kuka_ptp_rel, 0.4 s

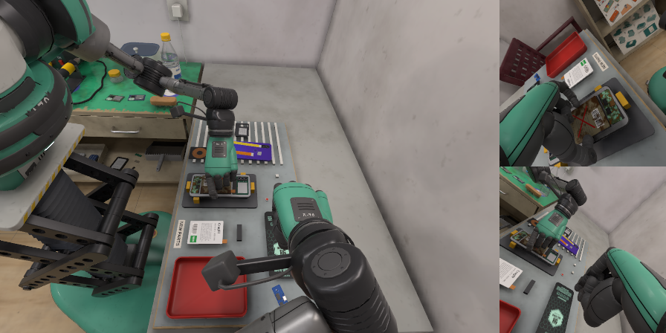R joints 59 40 -34 84 102 -86 -59, 533 -145 181, 0 26 -97, 1 97 26, 0, tips 21 44 81, 18 47 124, 6 44 74, -10 40 66, -22 38 60. L joints 36 32 -41 111 67 -79 -39, 407 31 40, 0 0 -100, -2 100 0, 32, tips 15 -15 109, 15 -79 110, 6 -43 68, -10 -41 60, -22 -40 55. Torso joints 218. Base. Camera 457 -335 538, 6 65 -75, 100 -2 6

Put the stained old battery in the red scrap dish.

L: PTP_REL {A1 0.55, A2 0.01, A3 0.24, A4 0.56, A5 0.35, A6 -0.70, A7 0.69}
L: GRIP(16.6)
L: SET_thumb({thumb_x 0.1, thumb_y -1.2, thumb_z -0.4})
L: SET_index({index_x 0.7, index_y 2.0, index_z -1.2})
L: SET_middle({middle_x 0.0, middle_y -1.0, middle_z -2.2})
L: SET_little({little_x 0.6, little_y 0.0, little_z -1.1})
